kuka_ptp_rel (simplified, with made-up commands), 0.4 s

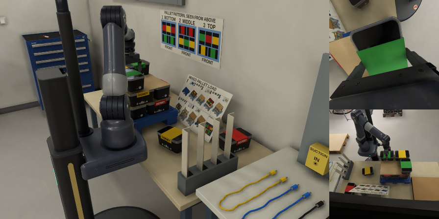R joints -60 26 81 0 72 -35, 285 386 348, 0 0 -100, -100 -9 -1, 109. Torso joints 524. Base. Camera -241 -1004 841, 42 79 -44, 88 -48 -2

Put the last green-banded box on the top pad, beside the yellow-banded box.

PTP_REL {A1 -0.15, A2 0.68, A3 0.29, A4 0.00, A5 -0.97, A6 0.15}
GRIP(92.0)
